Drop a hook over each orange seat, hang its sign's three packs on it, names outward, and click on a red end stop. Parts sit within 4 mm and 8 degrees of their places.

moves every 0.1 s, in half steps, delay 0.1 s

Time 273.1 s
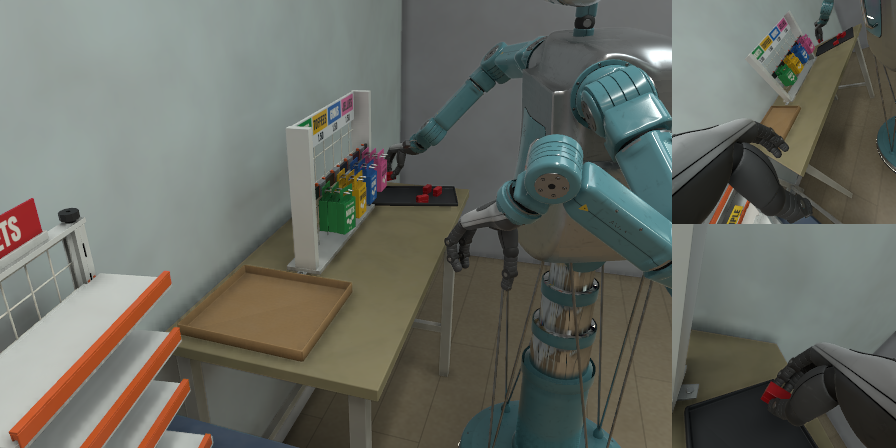C524 R541657701468595503452480585012t515534624i524560625m506561625e618566675 L555610443500600500564500423070t515496625i524411626m507410626e627600422

R526490410517466514500
R524492406517468514500
R522492404515468515500
R518492403515468515500
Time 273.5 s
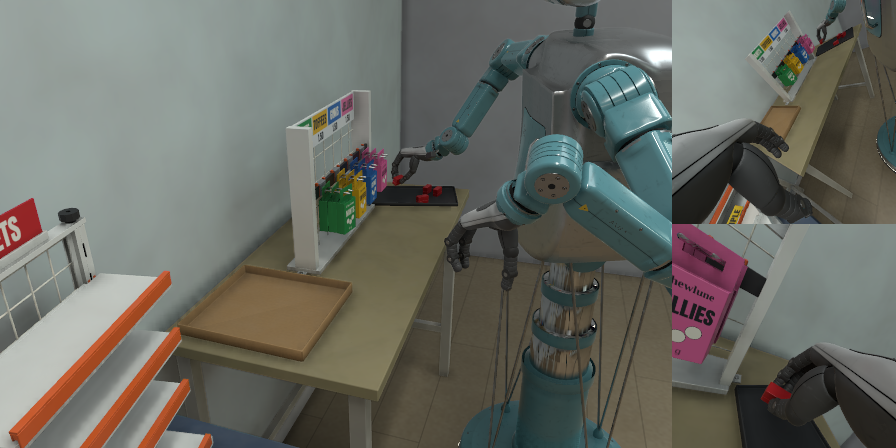C524 R547655682457590506436465568012t515534624i524560625m506561625e625563675 L555610443500600500564500423070t515496625i524411626m507410626e627600422

R517492401515468517500
R513490399514470519500
R509488398514472521500e480524496
R505488398514472523500
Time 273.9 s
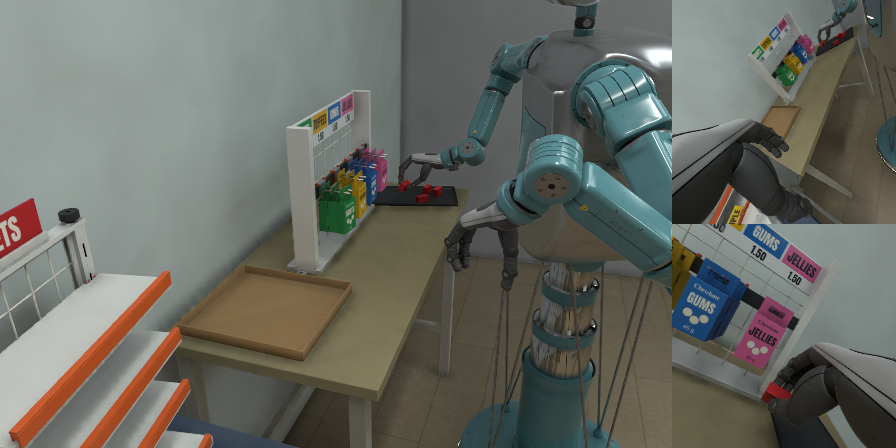C524 R550652661445583505429449548012t515534624i524560625m506561625e625566675 L555610443500600500564500423070t515496625i524411626m507410626e627600422

R499484400514472525500
R497484399512474525500
R491482399512476527500
R487482398511480531500
